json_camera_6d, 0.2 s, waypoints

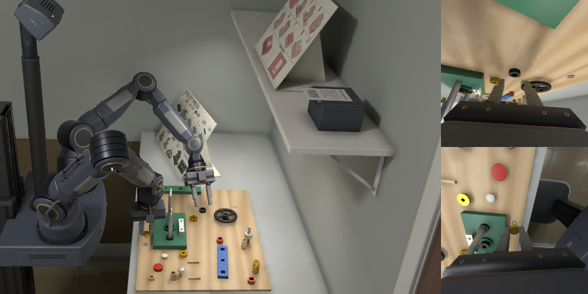R -249 282 1804, -12 79 60, -96 7 -28, 20. L -65 212 2045, 17 96 -20, 94 -9 34, 43. Base. Camera 1190, 8 -88 -47
{"right": {"position": [-0.249, 0.282, 1.804], "rotation": [0.261, 0.611, -0.747, -0.957, 0.066, -0.281], "gripper": 0.020}, "left": {"position": [-0.065, 0.212, 2.045], "rotation": [-0.308, 0.246, 0.919, 0.936, -0.095, 0.339], "gripper": 0.043}, "base": [0.000, 0.000, 0.000]}

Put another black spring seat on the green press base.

{"right": {"position": [-0.257, 0.243, 1.832], "rotation": [0.219, 0.619, -0.754, -0.969, 0.048, -0.242], "gripper": 0.016}, "left": {"position": [-0.065, 0.212, 2.045], "rotation": [-0.308, 0.246, 0.919, 0.936, -0.095, 0.339], "gripper": 0.043}, "base": [0.000, 0.000, 0.000]}
